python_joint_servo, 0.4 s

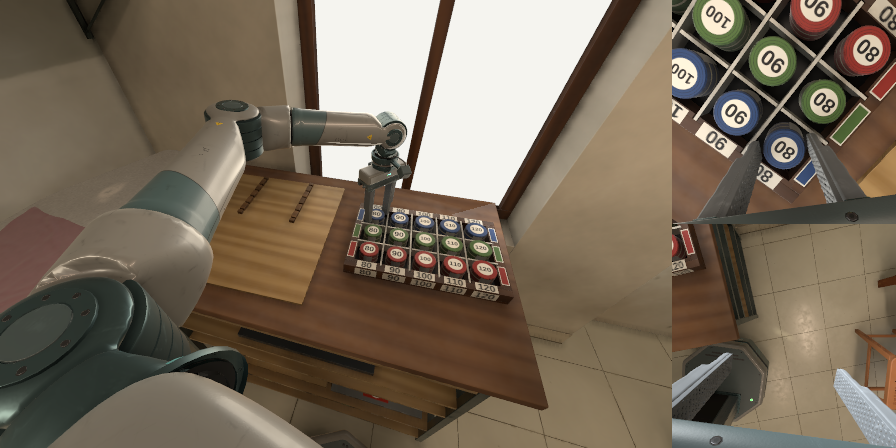R joints -25 130 34 119 -57 75 -135, 473 -339 283, 0 0 -100, 0 -100 0, 128. L joints 89 41 -97 85 -90 83 112, 683 286 52, 0 0 -100, -93 38 0, 58. Torso joints 647. Base. Head 35 43. Camera 123 47 576, 59 41 -69, 57 -82 0
right.servo_j([-0.436, 2.275, 0.587, 2.084, -0.995, 1.304, -2.349])
right.gripper.move(0.128)
left.servo_j([1.559, 0.712, -1.686, 1.478, -1.568, 1.444, 1.947])
left.gripper.move(0.058)
torso.move(0.647)
base.move(0.000, 0.000, 0.000)
head.move(0.608, 0.759)

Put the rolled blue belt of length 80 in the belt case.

left.servo_j([1.643, 0.718, -1.652, 1.488, -1.514, 1.538, 1.949])
